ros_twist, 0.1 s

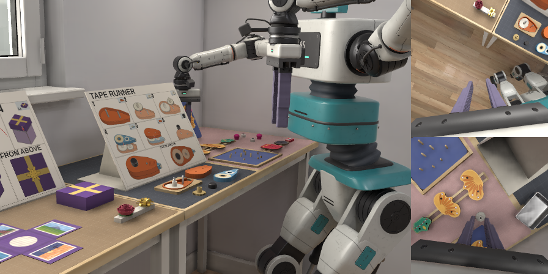R 363 -535 64, 0 0 -100, 100 -2 0, 28. L 340 299 247, 0 0 -100, -20 -98 0, 38. Base. Camera 800 1308 423, -27 -94 -19, -96 27 2

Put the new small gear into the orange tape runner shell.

right_twist: {linear: {x: -0.003, y: 0.001, z: 0.002}, angular: {x: 0.00, y: 0.00, z: 0.00}}
right_gripper: {position: 0.028}
left_twist: {linear: {x: 0.000, y: 0.000, z: 0.000}, angular: {x: 0.00, y: 0.00, z: 0.00}}
left_gripper: {position: 0.038}
cmd_vel: {linear: {x: 0.000, y: 0.000}, angular: {z: 0.00}}
